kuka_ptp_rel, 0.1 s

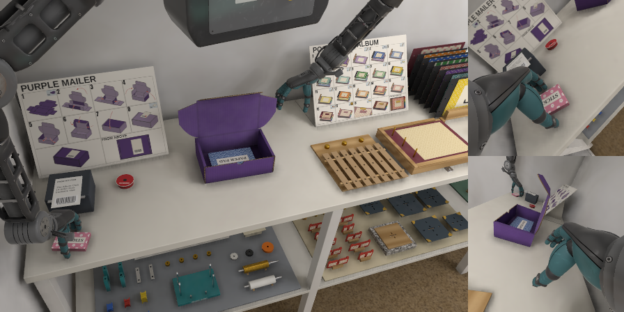R joints 1 76 -71 97 -22 31 55, 172 -317 120, -16 25 -95, 38 91 18, 83, tips 15 -2 125, 21 95 126, 4 96 126, -12 97 122. L joints -34 64 -57 68 52 42 -3, 18 495 18, 2 -1 -100, -89 45 -3, 76, tips 15 -3 125, 21 -92 126, 4 -95 125, -13 -94 121. Torso joints 763. Base. Camera -752 426 908, 66 -36 -66, -46 -89 3

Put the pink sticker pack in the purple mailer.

R: PTP_REL {A1 -0.06, A2 0.08, A3 0.01, A4 0.02, A5 0.06, A6 0.02, A7 -0.06}
R: GRIP(83.5)
L: PTP_REL {A1 0.11, A2 -0.28, A3 -0.06, A4 -0.31, A5 -0.19, A6 0.03, A7 0.10}
L: GRIP(74.8)
L: SET_thumb({thumb_x 0.0, thumb_y -4.8, thumb_z 0.9})
L: SET_index({index_x 0.0, index_y 2.9, index_z -0.1})
L: SET_middle({middle_x 0.0, middle_y 1.3, middle_z 0.0})
